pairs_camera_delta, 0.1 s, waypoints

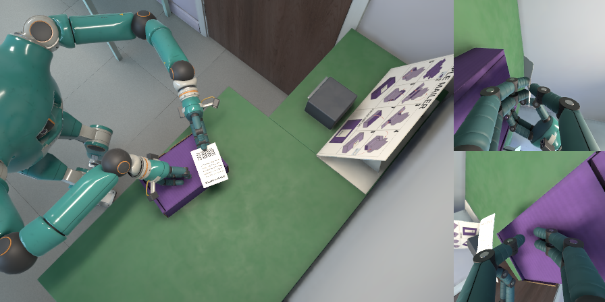R -129 78 1105, 61 21 76, -79 26 56, 14, tips 0 -16 145, 12 15 146, -12 15 147. L -67 -13 1083, 28 95 -14, 2 -15 -99, 0, tips 0 8 144, 12 -7 145, -12 -7 146. Base. Camera 1159, -4 -32 -95

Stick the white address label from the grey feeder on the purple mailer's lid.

R: position x=+12 y=+16 z=-1 rotation rx=-0.1 ry=-0.8 rz=-0.1 grip=+4 thumb thumb_x=+0 thumb_y=+0 thumb_z=+0 index index_x=+0 index_y=+10 index_z=+3 middle middle_x=+0 middle_y=+0 middle_z=+1 | L: position x=+1 y=+1 z=+0 rotation rx=+0.4 ry=+0.0 rz=-0.5 thumb thumb_x=+0 thumb_y=-1 thumb_z=+0 index index_x=+0 index_y=+1 index_z=-1 middle middle_x=+0 middle_y=+2 middle_z=+0 | base forward=+0 left=+0 turn_left=+0.0
